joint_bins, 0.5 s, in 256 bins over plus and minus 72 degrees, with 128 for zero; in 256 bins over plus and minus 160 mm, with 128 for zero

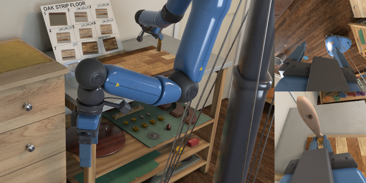R joints 61 25 51 -52 -61 83, 218 -785 919, -43 -63 -64, -83 56 0, 22. L joints 39 7 108 0 -115 -39, 381 457 1008, 0 0 -100, 0 -100 0, 94. Torso joints 821. Base. Camera 232 1308 1626, 4 -89 -45, -99 -7 7

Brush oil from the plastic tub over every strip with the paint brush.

136 135 114 122 138 130 0 128 128 128 128 128 128 255 128 128 128 128
